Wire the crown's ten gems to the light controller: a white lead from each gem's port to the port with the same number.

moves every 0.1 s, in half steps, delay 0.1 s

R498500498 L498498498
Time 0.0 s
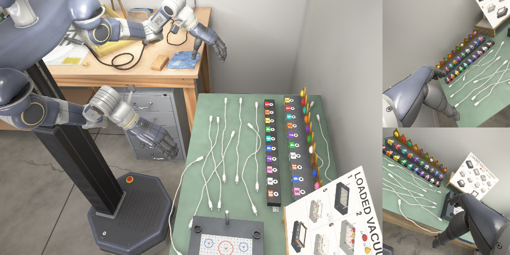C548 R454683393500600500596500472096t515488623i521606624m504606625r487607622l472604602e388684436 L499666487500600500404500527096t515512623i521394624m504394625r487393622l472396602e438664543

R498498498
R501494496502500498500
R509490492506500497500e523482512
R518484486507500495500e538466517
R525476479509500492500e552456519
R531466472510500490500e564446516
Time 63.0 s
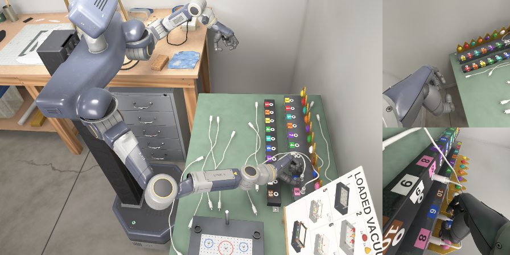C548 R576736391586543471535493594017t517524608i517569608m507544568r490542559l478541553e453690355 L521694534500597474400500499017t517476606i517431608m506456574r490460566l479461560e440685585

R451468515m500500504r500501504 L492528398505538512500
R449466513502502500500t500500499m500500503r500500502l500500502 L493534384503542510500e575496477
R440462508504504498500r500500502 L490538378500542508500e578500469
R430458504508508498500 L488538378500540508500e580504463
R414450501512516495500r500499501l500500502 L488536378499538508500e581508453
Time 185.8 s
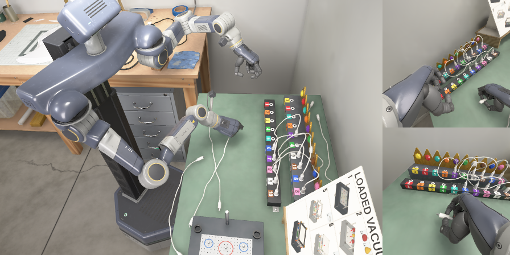C548 R523743462521589540593494465001t518534606i519556608m507545562r490543556l478542551e447704384 L538693483491597476407500536017t517475607i517431607m507456574r490460566l479461559e476670567

R520468506455466480500
R520466506451464477500e532446507
R520466504451464477500e530444508
R520468504449464478500e526446508
R518470505449462478500e522450509
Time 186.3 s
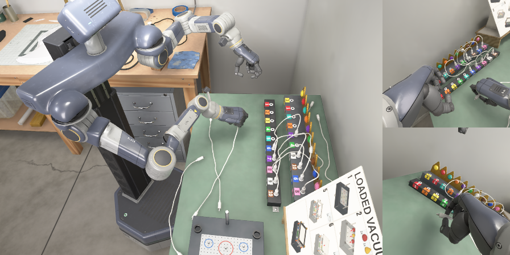C548 R530735462532595507595468504001t518534606i519556608m507545562r490543556l478542551e455690386 L538693484491597476407500536017t517475607i517431607m507456574r490460566l479461559e476670567

R518470505451464477500e519450507
R520470504451464477500
R523476502451464477500
R527482500452464479500t500505498i501494497
R530492499452464479500t500506497i501493496e510464511
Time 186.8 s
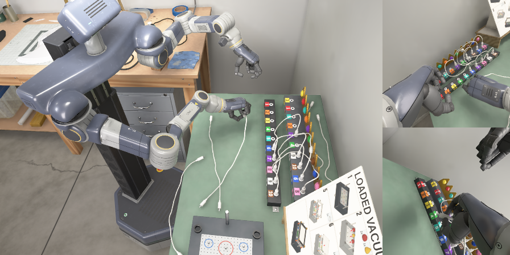C548 R537728462553582479577463552001t518534606i519556608m507545562r490543556l478542551e459678388 L538693484491597476407500536017t517475607i517431607m507456574r490460566l479461559e476670567

R535500499451462477500t500508496i501492495e510470515
R539508499451462477500t501509495i502491494e509476518
R545516496452464479500t501510495i502490494e510486524
R556522493455466480500t501511494i502489493e507498528
R567530492462470481500e508518539
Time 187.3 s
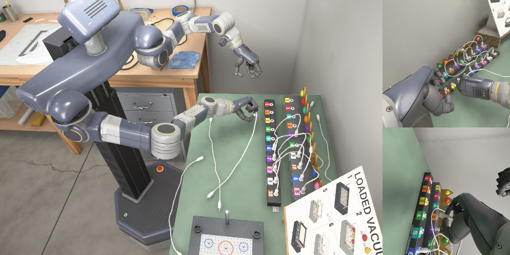C548 R550729462577556469546484587001t518534606i519556608m507545562r490543556l478542551e461672393 L538693484491597476407500536017t517475607i517431607m507456574r490460566l479461559e476670567

R567536492476482487500
R560540491491492495500
R545538492
R525536492
R509526496t504511494
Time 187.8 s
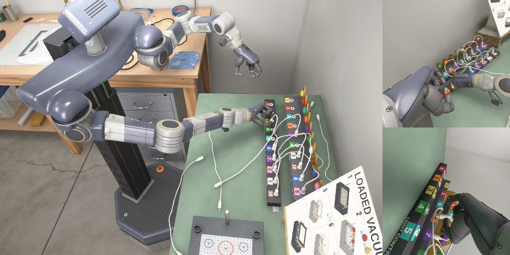C548 R566739460585545471535495594000t516535606i525554607m507545562r490543556l478542551e461683404 L538693484491597476407500536017t517475607i517431607m507456574r490460566l479461559e476670567

R499516498t504508496i496493496
R496506500t504505498i495496498
R496500500
hold
Rt501505497i500495497
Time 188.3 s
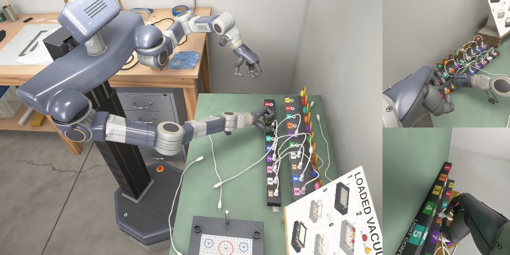C548 R567742459584545471535495594001t519534607i519556608m507545562r490543556l478542551e460686404 L538693484491597476407500536017t517475607i517431607m507456574r490460566l479461559e476670567

R497498499
hold
hold
R499500498
R500500496
